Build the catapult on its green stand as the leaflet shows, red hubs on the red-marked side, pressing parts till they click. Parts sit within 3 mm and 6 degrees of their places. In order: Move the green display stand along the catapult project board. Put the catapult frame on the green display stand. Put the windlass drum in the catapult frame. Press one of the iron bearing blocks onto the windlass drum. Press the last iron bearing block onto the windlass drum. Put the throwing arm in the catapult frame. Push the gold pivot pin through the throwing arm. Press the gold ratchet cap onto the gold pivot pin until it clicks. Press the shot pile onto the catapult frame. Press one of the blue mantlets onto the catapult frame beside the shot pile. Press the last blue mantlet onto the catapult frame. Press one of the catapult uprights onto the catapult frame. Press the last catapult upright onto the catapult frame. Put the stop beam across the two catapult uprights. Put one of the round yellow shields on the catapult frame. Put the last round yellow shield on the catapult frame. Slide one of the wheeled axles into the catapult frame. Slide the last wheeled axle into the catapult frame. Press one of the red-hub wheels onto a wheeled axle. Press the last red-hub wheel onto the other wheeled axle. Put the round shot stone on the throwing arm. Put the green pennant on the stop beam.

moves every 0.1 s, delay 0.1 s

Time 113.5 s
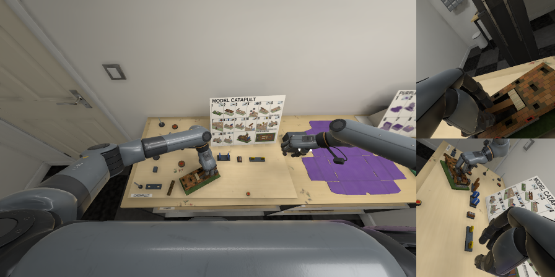C556 R593647331500600500409500541019t517529624i525564625m506565625r487540567e624550252 L492674321498600496446502584007t516465623i524442625m506441624r486457556e419593296 E500556

hold
Lt502486496i499509497m500506498
Lt501495499i500503499m500502499
Lt500501500i500499500m500499500
Lt500501500i500499500m500499500
L499502500t500502500i500498500m500499500
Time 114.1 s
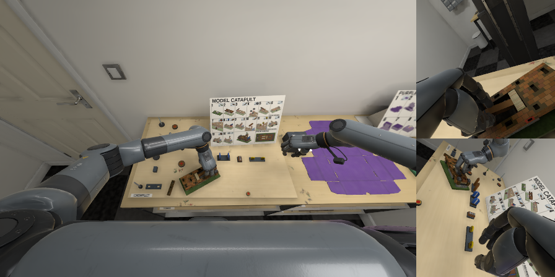C556 R593647331500600500409500541019t517529624i525564625m506565625r487540567e624550252 L492674321498600497446502584009t516465623i525441625m506440624r486457556e419593296 E500556

Lt500503500i500498500m500498500
Lt500505500i500496500m500496500
Lt500506500m500496499
Li500498500
Lt500506501m500499500
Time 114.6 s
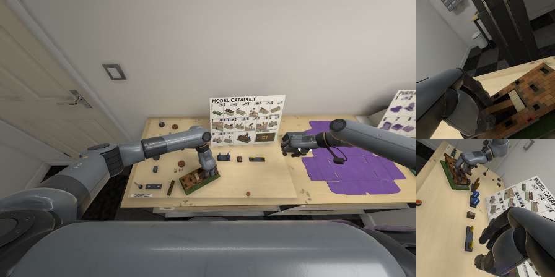C556 R593647331500600500409500541019t517529624i525564625m506565625r487540567e624550252 L492674321498600497446502584015t516467622i525437625m506436624r486457556e419593296 E500556

Lm500502500
Lt500505501
Lt500505501m500502500
Li500499500
hold
L499500501
L498491501499499500500
L494481500499496500500t501502501m500499501r500502511
L479480498499488499500t501496499i500502499m500500501r500502510e466490491
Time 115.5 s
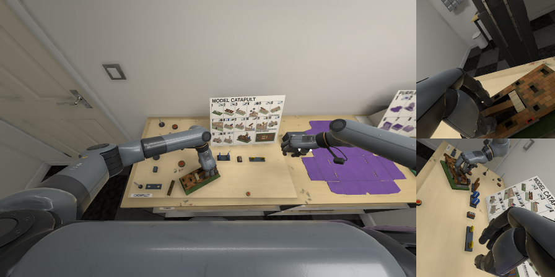C556 R593647331500600500409500541019t517529624i525564625m506565625r487540567e624550252 L492673321498600496446502584020t516473623i525436625m506437624r486457556e418593296 E500556

L461486495499479499500t501490498i500504499m500503499r500501506e449489478
L451492493499473498500t500498500i500499500m500499500r500500503e443489466
L448496493498471497500m500499500e446487459
L448497493498471497500e452483457
L449497493499471497500
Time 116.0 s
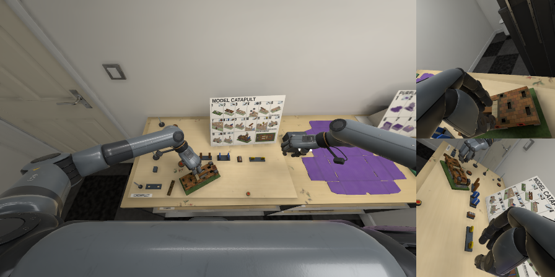C556 R593647331500600500409500541019t517529624i525564625m506565625r487540567e624550252 L472666318503600495418506556016t517469623i525437624m506436624r487460567e393586282 E500556

L450497494499471497500
L450497493499471497500
L448497491500471498500
L447496489501471498500e478461462
L447494487501471497500e483457465
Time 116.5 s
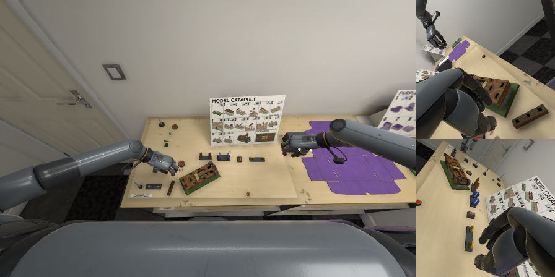C556 R593647331500600500409500541019t517529624i525564625m506565625r487540567e624550252 L444664314511599498401511504018t517470623i525436625m506436624r487460567e373572257 E500556

L447493486501471497500e488456467
L447493485501472498500
L449494485501473498500
L455495487501476498500
Re501500500 L464498490501481498500e501490475
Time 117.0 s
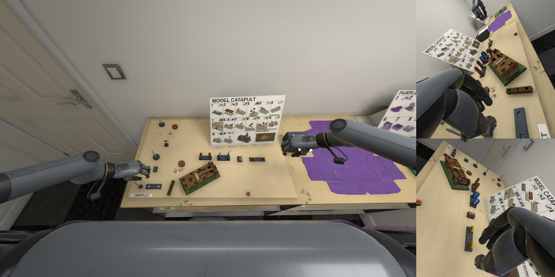C556 R593647331500600500409500541019t517529624i525564625m506565625r487540567e624550252 L416659306514599507413515453018t517470623i525436625m506436624r487460567e368549240 E500556

L477505494501488499500e500507477
L487511496500493500500e501514483
L494508499500497500500e500510491
L499503499e500503498
hold
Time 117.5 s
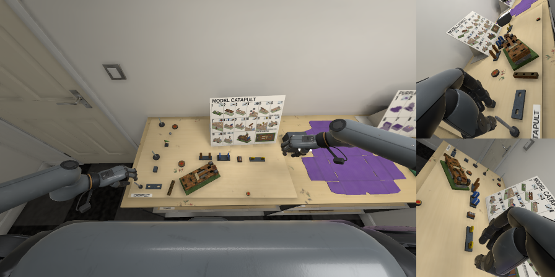C556 R593647331500600500409500541019t517529624i525564625m506565625r487540567e624550252 L404662303513598511426517436018t517470623i525436625m506436624r487460567e369550231 E500556

hold
L500509499
L501518498e502523492
L501519499e502522492
L501516499e502516497
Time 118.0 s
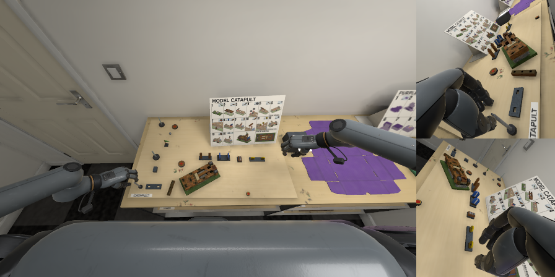C556 R593647331500600500409500541019t517529624i525564625m506565625r487540567e624550252 L404666303513599511425517436018t517470623i525436625m506436624r487460567e369554229 E500556

L500511500e502512498
L501509500e501507499
Le500503502
hold
hold
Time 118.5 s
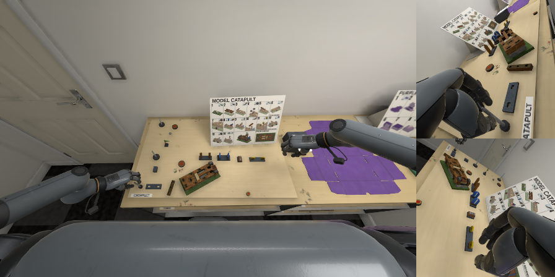C556 R593647331500600500409500541019t517529624i525564625m506565625r487540567e624550252 L405672303513599511425517436018t517470623i525436625m506436624r487460567e370560229 E500556

Lt500498500i500503500m500502500
Lt500495500i500505500m500504500
Lm500504500
Lt500496500i500505500m500504500
Lt500496500i500505500m500504500
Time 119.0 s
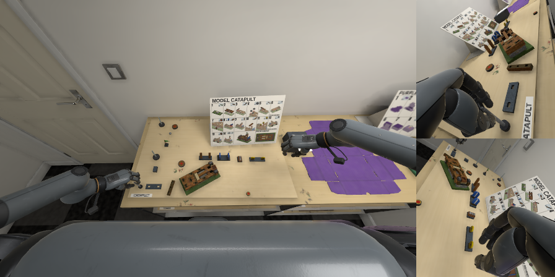C556 R593647331500600500409500541019t517529624i525564625m506565625r487540567e624550252 L405671303513599511425517436009t517466623i525440625m506440624r487460567e370560229 E500556

Lt500496500i500505500m500504500
Lt500496500i499506500m500505500
Lt500496500m500505500
Lt500496500m500505500
L500498500t500497499i500502499m500500499r500500499
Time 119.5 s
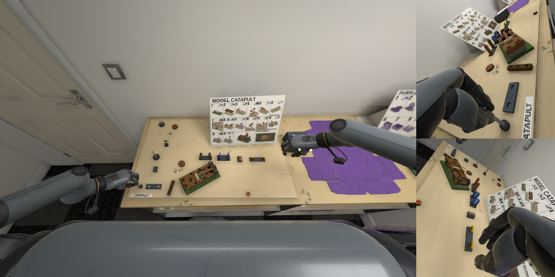C556 R593647331500600500409500541019t517529624i525564625m506565625r487540567e624550252 L405671303513599511425517436000t517462624i524447625m506446625r487460567e370560229 E500556

L499495500t501494497i500503498m500501498r500500497
L499491500
L500490499t501493498i500505499m500504499r500500497
L500493500t500495499i500504499m500503499r500500497
Lt500496499i500503499r500500497
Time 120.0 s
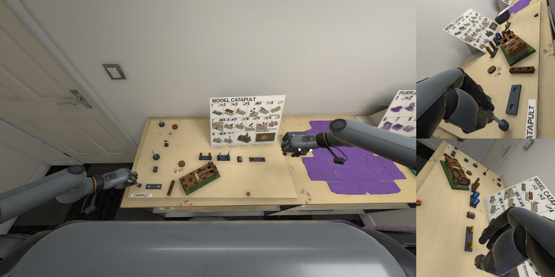C556 R593647331500600500409500541019t517529624i525564625m506565625r487540567e624550252 L404668303513599511425517436000t517460623i524449625m506446624r487460564e369557229 E500556

Lm500502499r500500497
Lr500499498
L500499500i500502500
L500493500t500499500i500498501m500499500r500500501
L500487500501500500500t500506500i501491501m500494500r500501504e500491493
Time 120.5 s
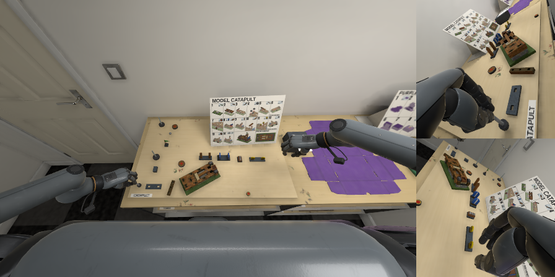C556 R593647331500600500409500541019t517529624i525564625m506565625r487540567e624550252 L404667303513598511425517436000t517460623i524449625m506446624r487459560e369556229 E500556

L500487499t500510500i501488500m500491500r500500506e501494492
L500490499i501486501m500491500r500500505e501496494
L500494500i501491499m500494500r500500503
L500498500
Li500501499m500500501
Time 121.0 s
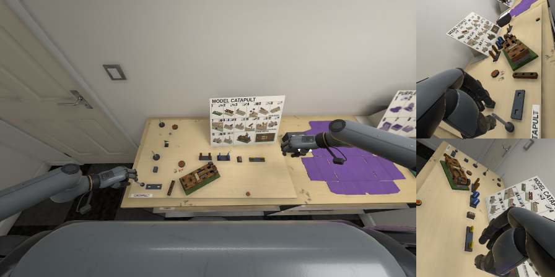C556 R593648331500600500409500541019t517529624i525564625m506565625r487540567e624550252 L404662303513598512425518436019t517470623i525434625m506435624r487460567e369554226 E500556

Lm500501500
hold
hold
hold
hold
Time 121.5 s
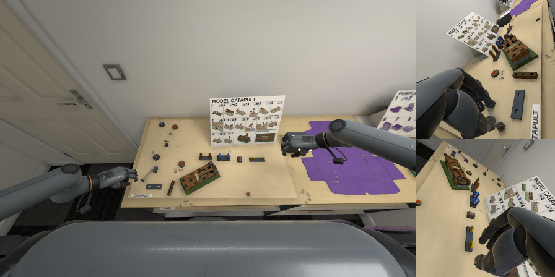C556 R593648331500600500409500541019t517529624i525564625m506565625r487540567e624550252 L404662303513598512425518436018t517470623i525436624m506436624r487460567e369553226 E500556

hold
hold
hold
hold
hold
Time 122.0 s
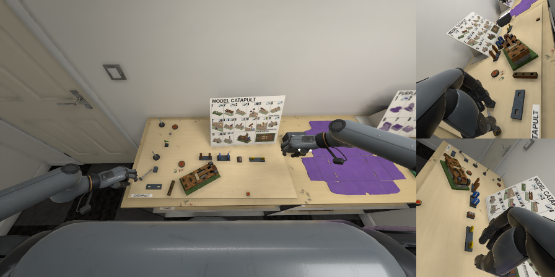C556 R593648331500600500409500541019t517529624i525564625m506565625r487540567e624550252 L404662303513598512425518436018t517470623i525436624m506436624r487460567e369553226 E500556

hold
Lt500501501i500499501
Lt500509502i501490503m500507495
Lt500523503i502475503m500518479
Lt500534500i503468500m500518465
Lt501533496i503471496m500510463
Lm500503473
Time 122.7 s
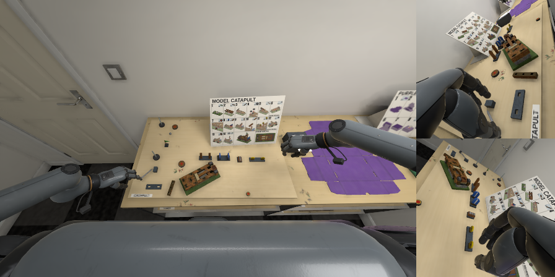C556 R593648331500600500409500541019t517529624i525564625m506565625r487540567e624550252 L404662303513598512425518436043t516492626i527412628m506453603r487460567e369553226 E500556

Lt500510497
Lm500501494
hold
hold
hold
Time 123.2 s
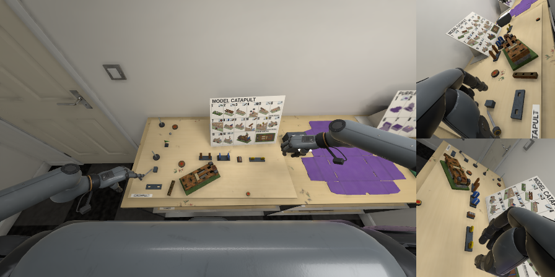C556 R593648331500600500409500541019t517529624i525564625m506565625r487540567e624550252 L404662303513598512425518436068t517513622i529399625m506456575r487460567e369553226 E500556

hold
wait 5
L500502502500504501500t500488502i500503500
L501504504501508501500t500483501i499509500
L502505506501510501500t500484497i499509500
L501507508501512502500t500488491i499506498
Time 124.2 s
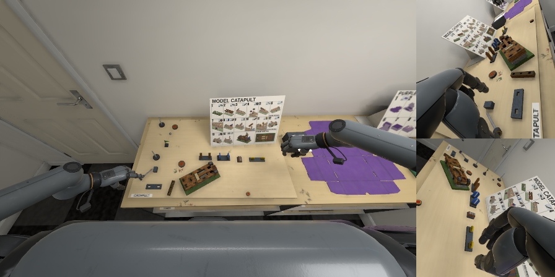C556 R593648331500600500409500541019t517529624i525564625m506565625r487540567e624550252 L405664304513598512420518442052t517500623i528407627m506456575r487460567e369555227 E500556

L501508509502515502500t500488485i499506493
L502508509502516502500t500489488i499510487
L502508510502517502500t500490493i499511485
L502509511503518502500t500490498i499510490
L502510511503518502500t500489499i499510496
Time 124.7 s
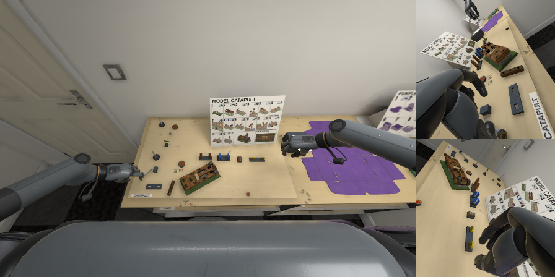C556 R593648331500600500409500541019t517529624i525564625m506565625r487540567e624550252 L405668309513598511406516469026t517482608i527422611m506456575r487460567e370565232 E500556

L502510511503518502500t500490499i499510499
L502509511503518502500t500495500i499509500
L502509511503518501500t500503500i500501499m500500499r500500499
L502509510503518501500t500507500i500502500m500499500r500501500
L502509509503517501500t500501500i500504500m500500501r500500501e506513520
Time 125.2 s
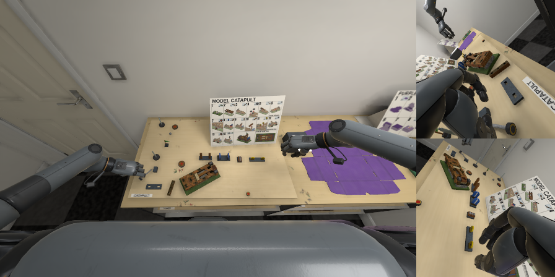C556 R593648331500600500409500541019t517529624i525564625m506565625r487540567e624550252 L406673315515598513401514504012t517474608i526433609m506456575r487460566e374577241 E500556

L501508509503514501500t500497500m500500501r500500501
L501508508502512501500
L501508506502510500500t500497500
L501509504502508500500t501499499i500502499m500500499r500500499
L501510503501505500500t500500499i500499500
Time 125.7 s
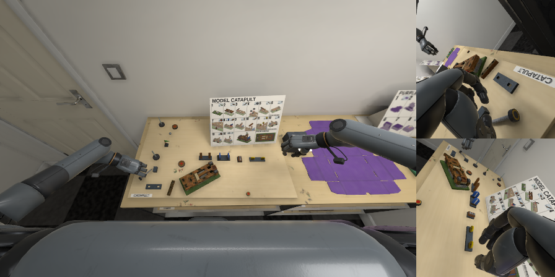C556 R593647331500600500409500541019t517529624i525564625m506565625r487540567e624550252 L407678319517598513405513528008t517472608i525438609m506456575r487460567e377583251 E500556

L501510502500503501500i500501500
Lt500498499i500502499m500500498r500500498
Lt500500501i500501500m500500501r500500501
Lt500498500i500501499m500500499r500500499
Lt500499501i500498501m500500501r500500501
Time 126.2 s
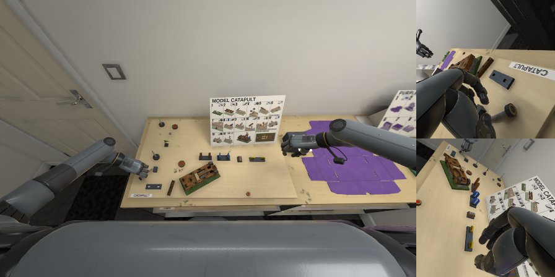C556 R593647331500600500409500541019t517529624i525564625m506565625r487540567e624550252 L407681320517598513406512532007t517471607i525439608m506456574r487460566e379586253 E500556

hold
hold
L499509499
L498517498500499499500
L499517498
L500514499
